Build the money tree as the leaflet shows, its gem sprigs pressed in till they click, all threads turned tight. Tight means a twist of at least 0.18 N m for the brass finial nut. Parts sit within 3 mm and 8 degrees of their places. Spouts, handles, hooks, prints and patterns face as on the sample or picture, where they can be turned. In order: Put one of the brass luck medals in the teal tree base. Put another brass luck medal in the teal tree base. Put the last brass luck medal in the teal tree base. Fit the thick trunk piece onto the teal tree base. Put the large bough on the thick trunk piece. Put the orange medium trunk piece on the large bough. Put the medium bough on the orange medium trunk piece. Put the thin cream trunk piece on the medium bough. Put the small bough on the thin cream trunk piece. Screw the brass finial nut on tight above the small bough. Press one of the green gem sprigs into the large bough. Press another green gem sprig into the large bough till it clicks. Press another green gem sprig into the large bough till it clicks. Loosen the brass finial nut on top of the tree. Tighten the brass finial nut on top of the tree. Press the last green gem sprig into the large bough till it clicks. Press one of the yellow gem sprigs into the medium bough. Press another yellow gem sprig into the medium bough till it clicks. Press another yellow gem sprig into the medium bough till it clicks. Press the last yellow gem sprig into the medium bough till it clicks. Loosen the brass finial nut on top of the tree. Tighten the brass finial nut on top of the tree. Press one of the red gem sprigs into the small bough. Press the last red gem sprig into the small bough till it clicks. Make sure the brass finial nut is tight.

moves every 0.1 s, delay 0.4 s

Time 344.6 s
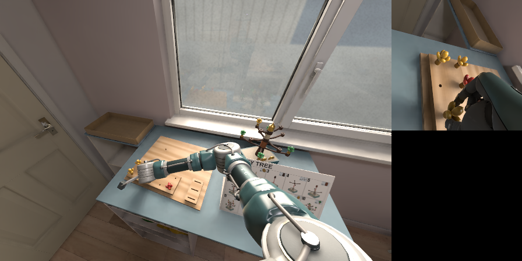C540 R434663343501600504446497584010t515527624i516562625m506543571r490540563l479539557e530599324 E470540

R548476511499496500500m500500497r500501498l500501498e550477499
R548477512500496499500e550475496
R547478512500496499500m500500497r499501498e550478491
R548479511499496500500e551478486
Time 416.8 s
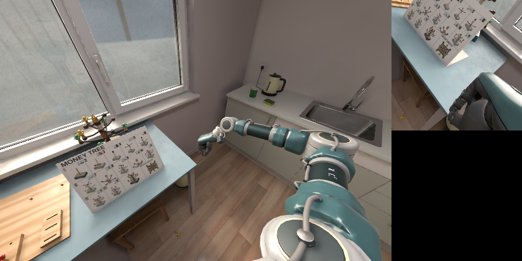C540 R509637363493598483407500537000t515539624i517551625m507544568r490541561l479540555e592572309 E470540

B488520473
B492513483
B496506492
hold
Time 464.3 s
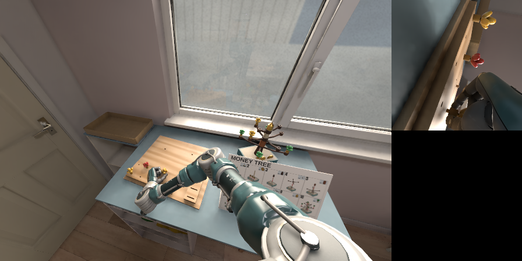C540 R453669353553551568422497563004t516533625i516558626m506545564r490543557l478541552e517603320 E470540

hold
Rt500504499i501496499
Rt499500500i500499500
Rt500499500i500501500
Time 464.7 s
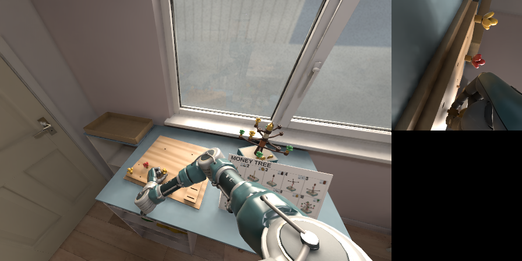C540 R453669353554551568422498563004t516533625i516558626m506545564r490543557l478541552e516603320 E470540

Rt500498500i499502500
Rt501498500i500502500
Rt500497500i499503500
Rt500493500i500509500m500500502r500500502l501499502
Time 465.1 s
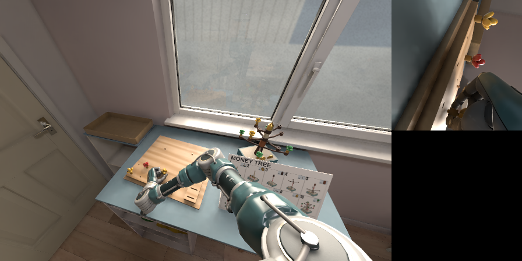C540 R453669353554551568422498563005t515532625i516559626m506545564r490543557l478541552e516603320 E470540

Rt499488500i499513500m500497504r501497504l501499504
Rt500488500i500515500m500498505l500499503
Rt500492499m500500503r500500502l500500502
Rm500501506r500500502l500500502
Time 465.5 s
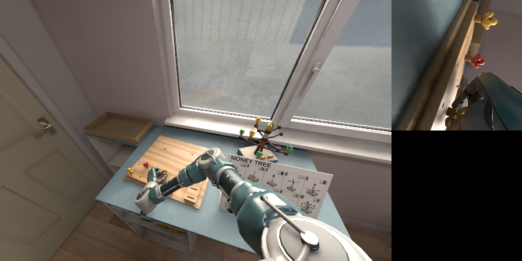C540 R453669353554551568422498563009t516529625i515561626m506545564r490543557l478541552e516603320 E470540

hold
Rr500500502
Rr500500502l501500502
Rm500500501r500500502
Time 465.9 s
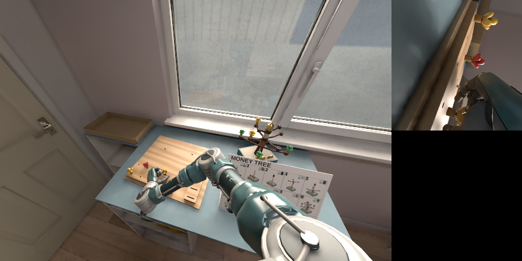C540 R453669353554551568422498563028t515517625i515577626m506543569r490541561l478540556e516603320 E470540

Rr500500502
Rr500500502l500500501
Rl500499501
R499499497
R496498494
R494495491498500501500
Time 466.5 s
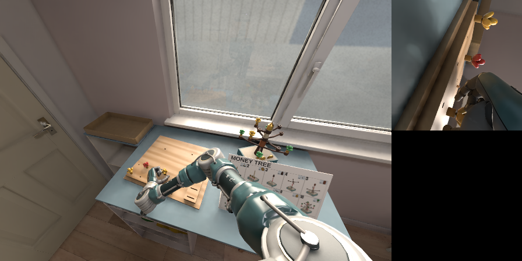C540 R453669353554551568422498563029t515517624i515578626m506543574r490541564l479540558e516603320 E470540

R493490490496500503500
R494486492493500506500
R497484495489500509500e515488510
R500483498486501511500e521486512
R501484500486501512500e524488510
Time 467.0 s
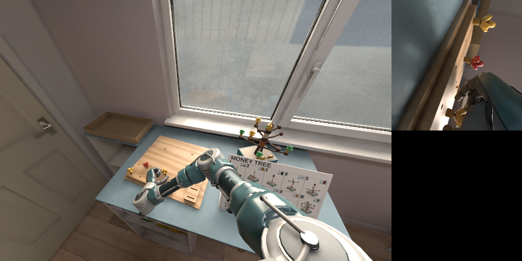C540 R451668351553552567422498563029t515517624i515578626m506543574r490540566l479539560e516603320 E470540

R502487502486501512500e526490508
R503490504486500512500e527490507
R504492504486500512500
R505492504486501512500
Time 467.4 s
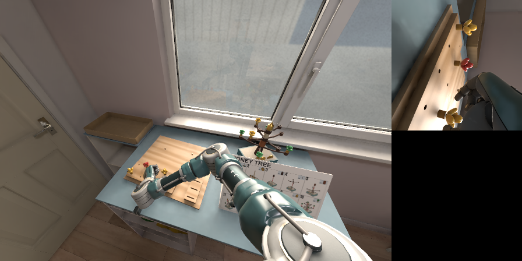C540 R450662349546567558423498564029t515517624i515578626m506543574r490540566l479539560e522599323 E470540

R506492505486501512500
R506493505486500512500
R505494505486500512500
R505494505486501511500
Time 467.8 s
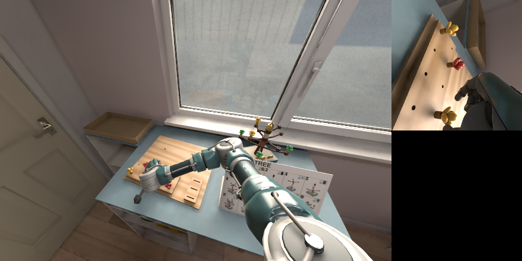C540 R450658350532585542423497564029t515517624i515578626m506543574r490540566l479539560e533594326 E470540

R505494505487501511500
R505494504488500511500
R504496502492500508500
hold
